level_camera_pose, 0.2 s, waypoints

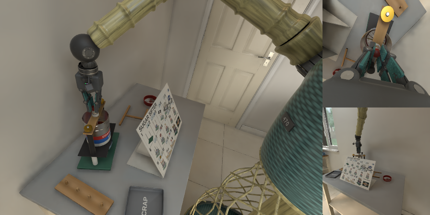R -219 428 516, 0 100 0, -100 0 -3, 15. Base. Camera 720, 8 61 79, 99 -14 0
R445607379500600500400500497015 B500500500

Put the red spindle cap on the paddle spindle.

R445607379500600500400500497035
